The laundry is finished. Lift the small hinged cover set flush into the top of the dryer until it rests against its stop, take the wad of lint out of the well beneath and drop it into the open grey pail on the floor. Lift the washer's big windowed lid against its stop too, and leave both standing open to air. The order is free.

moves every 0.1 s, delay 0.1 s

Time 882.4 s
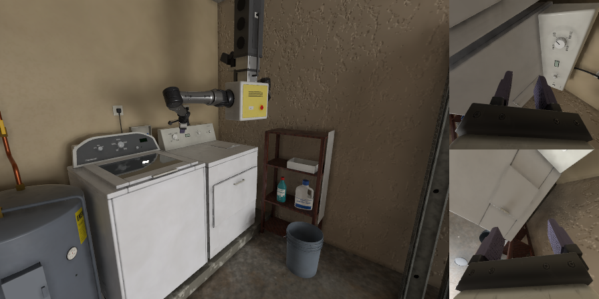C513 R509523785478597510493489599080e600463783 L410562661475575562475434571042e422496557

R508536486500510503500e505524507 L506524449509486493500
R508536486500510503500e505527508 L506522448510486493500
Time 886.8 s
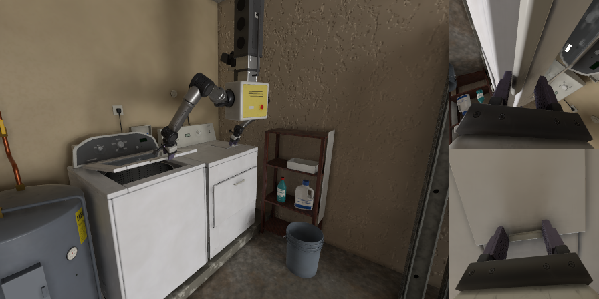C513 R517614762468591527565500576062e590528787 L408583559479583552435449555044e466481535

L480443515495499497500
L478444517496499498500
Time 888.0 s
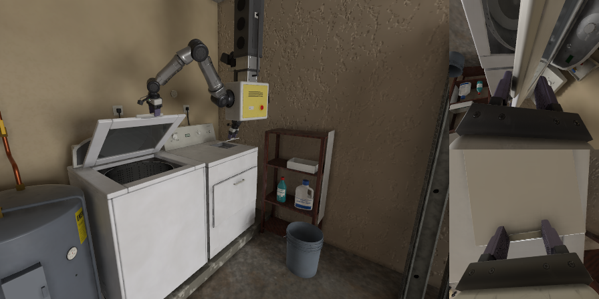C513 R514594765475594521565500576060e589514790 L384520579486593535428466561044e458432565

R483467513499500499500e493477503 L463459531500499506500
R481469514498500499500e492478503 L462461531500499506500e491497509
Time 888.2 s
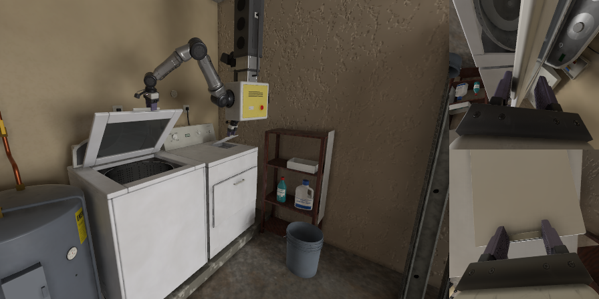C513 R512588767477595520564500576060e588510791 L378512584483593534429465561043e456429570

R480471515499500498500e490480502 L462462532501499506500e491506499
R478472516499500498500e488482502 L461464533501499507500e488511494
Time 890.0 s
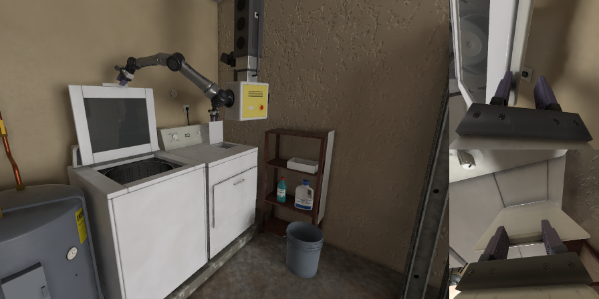C513 R469559803495600504565500576060e551494788 L302469646427568513444431547042e416439615

R484505511 L471501523498492510500
R488505508500500500500 L478501517499494508500
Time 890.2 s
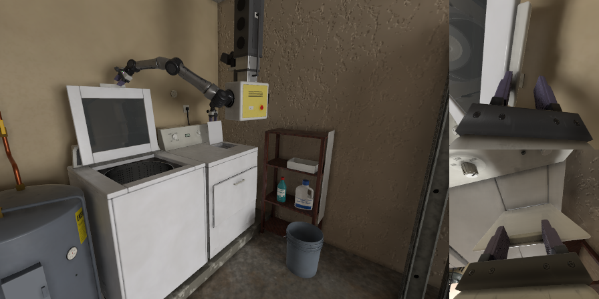C513 R466559806497600502565500576060e546496786 L295469652421561507447428545042e411444624

R491504506 L484501513499496505500
R494503503 L491501507500498503500
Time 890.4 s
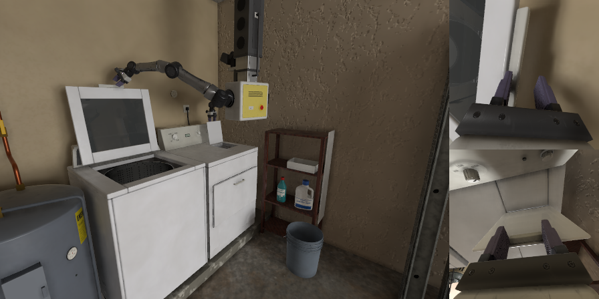C513 R464560808498600501565500576060e542497785 L291470656418558503449425543042e408449631

hold
hold
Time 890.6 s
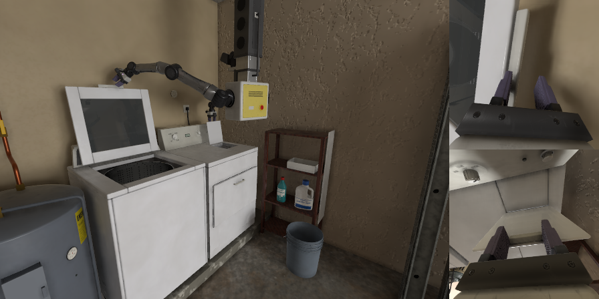C513 R464560808498600501565500576060e541497784 L291470656418557502449425543042e407452634

R495503501501500501534
hold
hold
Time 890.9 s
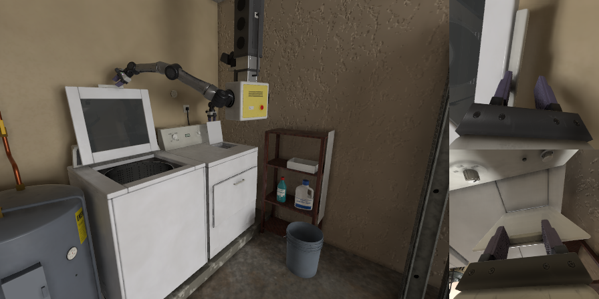C513 R464560808499600501565500576060e541497784 L291470656418557502449425543042e407452634

hold
R500500501501500501500
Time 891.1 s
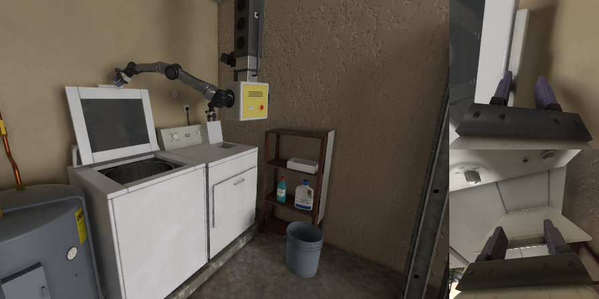C513 R463561808498600502564500576071e540498784 L290470656418557502449425543043e407452634

hold
hold
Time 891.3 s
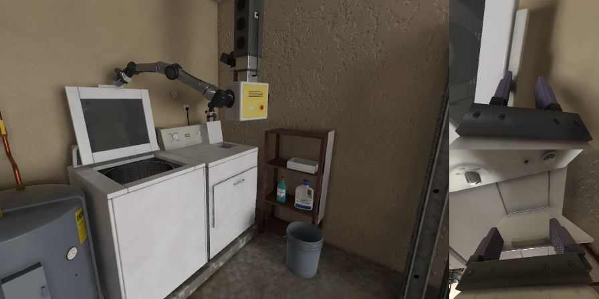C513 R463561808498600502564500576089e540498784 L290470656418557502449426543043e407452634

hold
R499497501 L497500502
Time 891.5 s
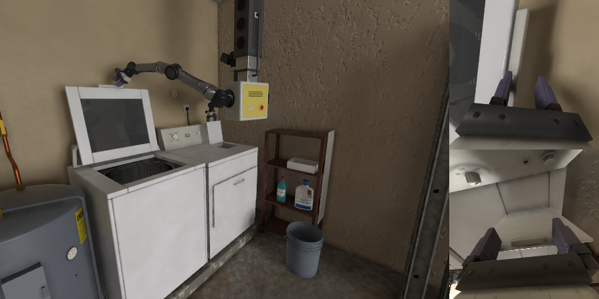C513 R463561808497600502565500576094e541498784 L290470656418557502449426543043e407452634

R498488502 L499498500
R498478502 L501495498
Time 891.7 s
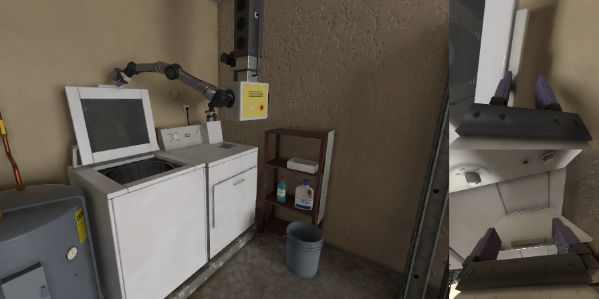C513 R463560808497600502565500576094e541498784 L290470656418557502449426543042e407452634

R508471493 L506492494
R521472482501500501500 L511492490e510482482
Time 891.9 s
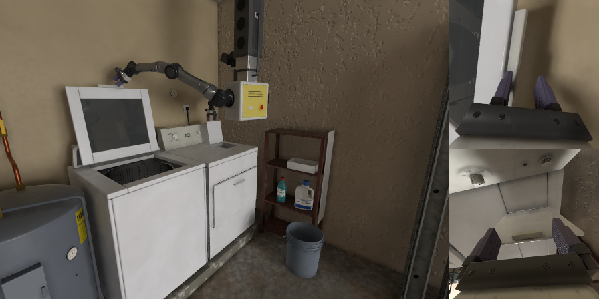C513 R463555808497600503565500576094e541496784 L291468656417556502450425543042e407451634

R533485473503501503500 L515493487499500500500e512480476
R538502469505501505500 L517494485499500499500e513480475
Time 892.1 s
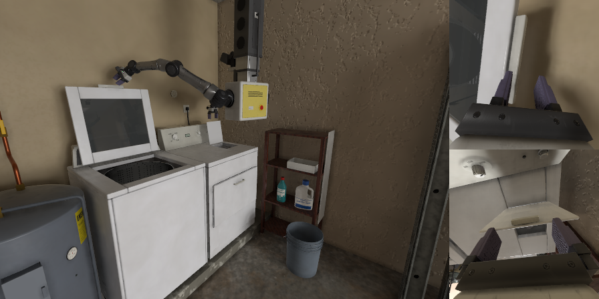C513 R468549804496600504565500576094e547491786 L293467654417556502450425543042e409447630

R538518468505501506500 L520495483498500497500e514481475
R536530470505501506500 L521498482497500495500e513485474
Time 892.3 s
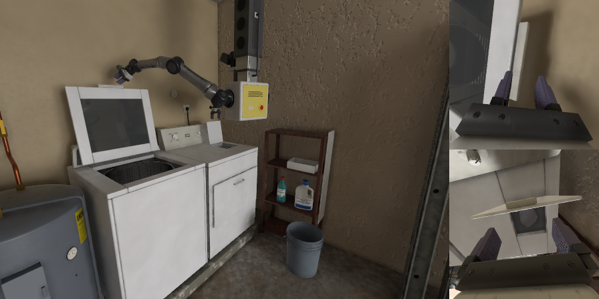C513 R476550797492599508565499576094e557488789 L297465650418557502449425543042e412443625

R531538474505501507500 L521499482496500495500e512488474
R527542477505501507500 L521500483495500495500e511490475
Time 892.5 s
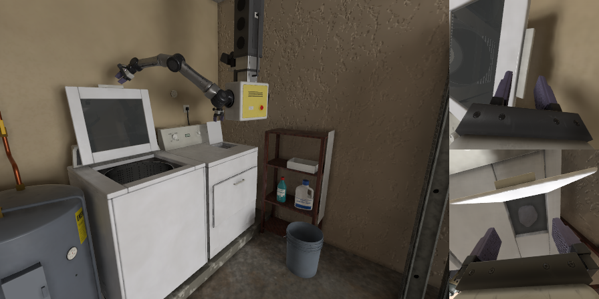C513 R483557791487598512566499575094e566489791 L302465646420560500447428545042e415439620

R523547481505501506500 L521503482495500495500e510492474
R520549483505501506500 L521503482496500495500e510494474
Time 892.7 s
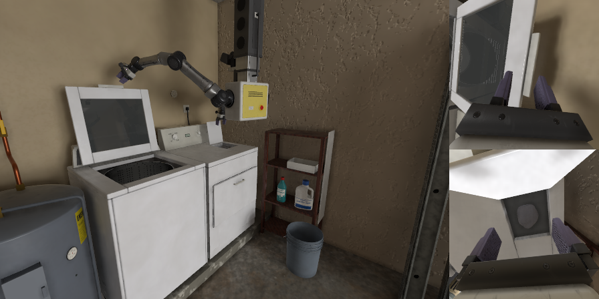C513 R488566787482597516566499575094e571493792 L306465643422562498445432548042e417437614

R516551486505501506500 L520504483496500495500e509497474
R514552489505501506500 L520505484496500494500e507500475
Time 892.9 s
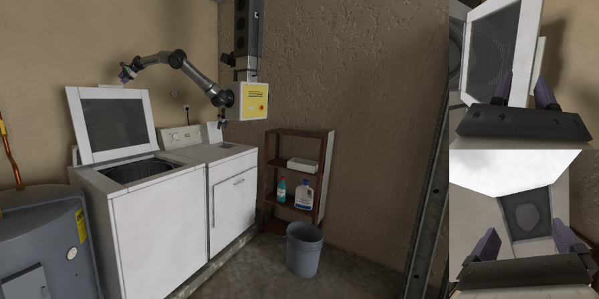C513 R492577783478596520567499574094e574498792 L310466639424565496442435550042e420436609

R510552491505501506500 L517504486497500495500e507500479
R508551493505501506500 L514504488497500496500e505501482
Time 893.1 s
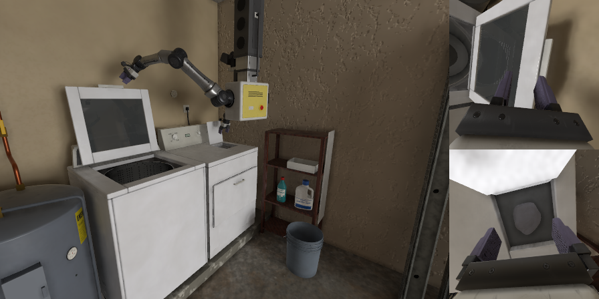C513 R495588781475594524568499574094e575505792 L315467636426568494440439552042e421435603

R505543496504501505500 L511504490498499497500e503502485
R503532498503500503500 L508502493499500498500e502503488
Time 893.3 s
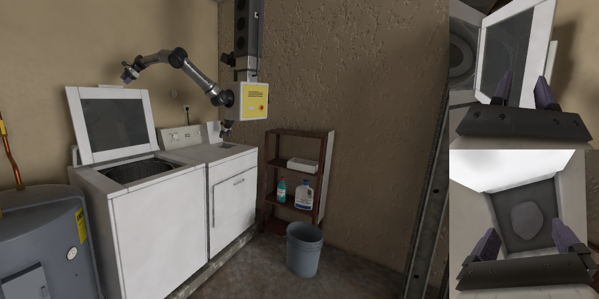C513 R496598780471592527568500573094e576513791 L317468633428569493439441553042e423435599

R501517500 L504501496499500499500e501502493
hold
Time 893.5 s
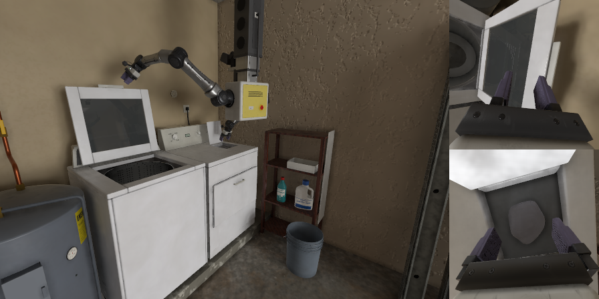C513 R497604780470591529568500573094e576518790 L319468632429570493438442553042e423436596

hold
hold
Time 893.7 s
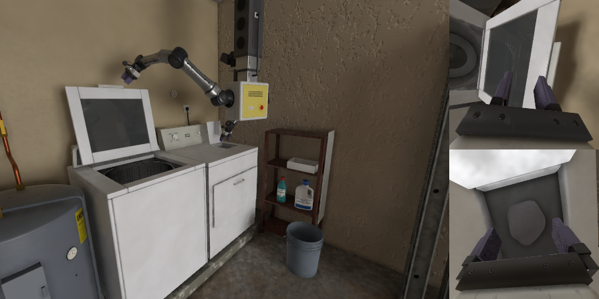C513 R497605780469591529568500573094e575519790 L319468632429570492438443553042e423436596

R498508502
R496517504
